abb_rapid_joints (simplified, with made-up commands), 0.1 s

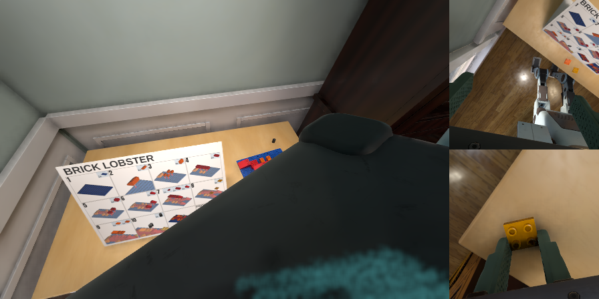R joints 99 125 -144 135 -141 44 92, 56 -456 13, 0 0 -100, 89 47 0, 31. L joints 11 140 44 84 -40 113 -150, 371 332 633, 0 0 -100, 0 -100 0, 110. Torso joints 447. Base. Head -35 54. Camera 150 -42 611, 48 -34 -81, -58 -82 0
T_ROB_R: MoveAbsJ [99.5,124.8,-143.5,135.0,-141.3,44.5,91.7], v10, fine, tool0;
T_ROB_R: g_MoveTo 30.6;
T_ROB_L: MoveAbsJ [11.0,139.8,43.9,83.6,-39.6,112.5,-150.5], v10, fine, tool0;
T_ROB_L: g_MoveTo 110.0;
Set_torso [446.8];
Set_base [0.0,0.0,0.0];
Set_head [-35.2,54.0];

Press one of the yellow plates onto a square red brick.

T_ROB_R: MoveAbsJ [96.5,124.4,-138.9,137.8,-139.2,46.9,90.0], v200, fine, tool0;
T_ROB_R: g_MoveTo 20.7;
T_ROB_L: MoveAbsJ [10.9,139.8,43.9,83.6,-39.6,112.5,-150.5], v10, fine, tool0;
Set_base [0.1,0.0,0.0];
